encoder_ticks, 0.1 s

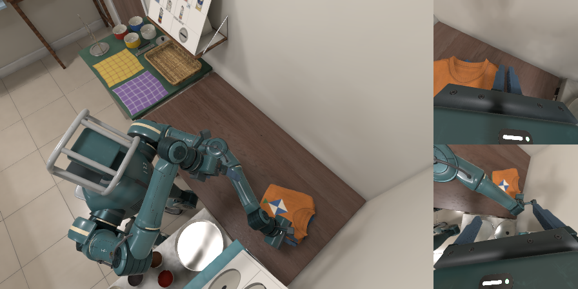R joints 130 2 -72 73 -86 101 165, 428 76 421, 55 15 -82, 83 -3 55, 110. L joints 96 3 -101 51 -118 54 45, 732 14 117, 74 -3 -67, -20 -96 -18, 8. Torso joints 252. Base. Camera 542 -180 1143, -20 44 -88, 94 33 -5
3528,2068,1230,2882,1064,3197,3929,110,3142,2083,895,2629,706,2666,2563,8,252,0,0,2048

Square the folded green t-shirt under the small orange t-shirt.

3528,2068,1230,2882,1064,3197,3929,110,3142,2093,898,2636,710,2665,2560,9,252,0,0,2048
